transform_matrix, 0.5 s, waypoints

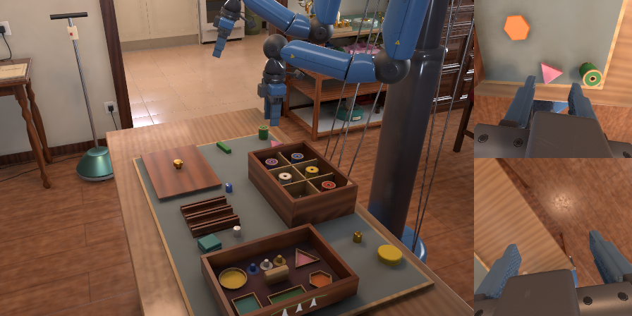R 471 -343 1022, 32 -11 -94, -31 -95 0, 94. L 375 28 893, 4 1 -100, 4 -100 -1, 46. Base. Camera 726 1176 1436, -18 -85 -50, -98 21 -2
right matrix: 0.897 -0.306 0.320 0.471 -0.287 -0.952 -0.106 -0.343 0.337 0.003 -0.942 1.022; gripper: 0.094
left matrix: 0.998 0.041 0.041 0.375 0.041 -0.999 0.008 0.028 0.041 -0.006 -0.999 0.893; gripper: 0.046
base: 0.000 0.000 0.000

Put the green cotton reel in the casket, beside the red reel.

right matrix: 0.897 -0.306 0.320 0.471 -0.287 -0.952 -0.105 -0.343 0.337 0.002 -0.942 1.022
left matrix: 0.996 0.091 0.005 0.382 0.091 -0.996 -0.002 -0.041 0.005 0.003 -1.000 0.861
